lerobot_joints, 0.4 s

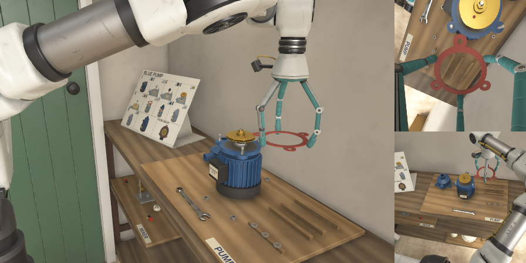R joints 121 31 -112 85 113 -86 46, 668 -180 208, 0 0 -100, 100 5 0, 111, tips 0 -62 200, 53 31 199, -54 31 199. Torso joints 302. Camera 176 -742 460, 40 86 -31, 91 -42 1
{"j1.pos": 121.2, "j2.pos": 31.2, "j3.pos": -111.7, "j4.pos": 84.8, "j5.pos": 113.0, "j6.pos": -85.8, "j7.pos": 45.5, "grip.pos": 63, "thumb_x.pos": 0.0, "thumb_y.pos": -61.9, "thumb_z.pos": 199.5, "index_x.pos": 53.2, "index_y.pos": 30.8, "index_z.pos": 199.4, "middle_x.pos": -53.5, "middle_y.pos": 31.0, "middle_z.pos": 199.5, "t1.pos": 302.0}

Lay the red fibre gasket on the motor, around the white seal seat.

{"j1.pos": 123.7, "j2.pos": 23.4, "j3.pos": -108.9, "j4.pos": 88.3, "j5.pos": 117.3, "j6.pos": -85.6, "j7.pos": 56.8, "grip.pos": 55, "thumb_x.pos": 0.0, "thumb_y.pos": -59.5, "thumb_z.pos": 199.6, "index_x.pos": 49.9, "index_y.pos": 29.0, "index_z.pos": 199.5, "middle_x.pos": -50.3, "middle_y.pos": 29.2, "middle_z.pos": 199.6, "t1.pos": 301.7}
